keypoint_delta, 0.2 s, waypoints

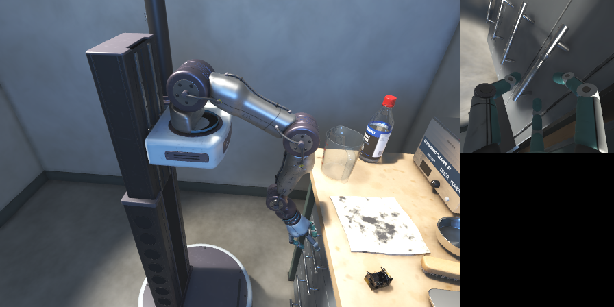R 273 765 564, 57 82 -11, 82 -57 -6, 52, tips 0 -33 123, 28 16 123, -28 16 123. Camera 822, 0 58 82, 100 0 0

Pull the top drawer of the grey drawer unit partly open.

R519534497499501499499501499t500500499i500500500m500500500
